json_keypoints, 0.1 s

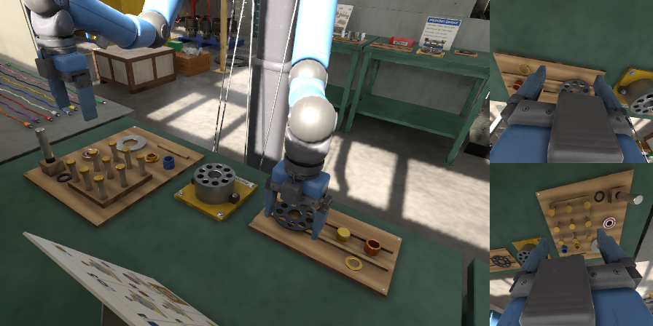R 633 -99 232, 0 0 -100, 0 -100 0, 94. L 525 408 96, 0 0 -100, 0 -100 0, 94. Base. Camera 955 550 516, -71 -43 -55, -55 83 5
{"right": {"points": [633.5, -99.2, 352.4, 633.3, -42.3, 232.4, 633.3, -156.3, 232.4]}, "left": {"points": [525.4, 408.4, 215.6, 525.1, 351.4, 95.6, 525.1, 465.4, 95.5]}, "base": [0.0, 0.0, 0.000]}

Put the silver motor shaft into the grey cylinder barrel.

{"right": {"points": [627.2, -102.0, 358.9, 632.5, -44.2, 239.3, 632.5, -158.2, 238.6]}, "left": {"points": [523.6, 408.4, 216.5, 523.5, 351.4, 96.6, 523.5, 465.4, 96.5]}, "base": [-0.3, 0.2, 0.000]}
